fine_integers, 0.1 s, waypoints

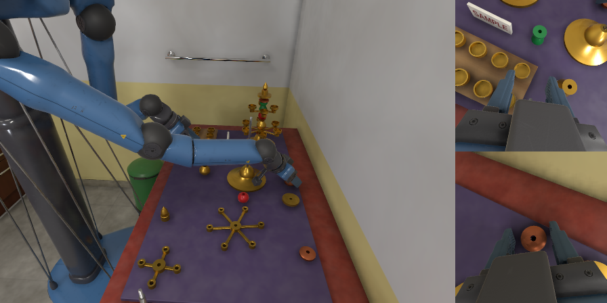R 764 42 34, 54 40 -74, 59 -80 -1, 58. L 406 148 105, 64 21 -74, 30 -95 -1, 51. Base. Camera 562 -681 596, -4 84 -54, 100 6 2
76365,4221,3441,-25992,-8526,-9974,5758,40646,14797,10461,-27961,-4272,-10772,5148,0,0,0

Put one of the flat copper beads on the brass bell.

76393,4216,3221,-26034,-8517,-10044,2021,40569,14757,10482,-28048,-4324,-10585,5148,-58,57,2
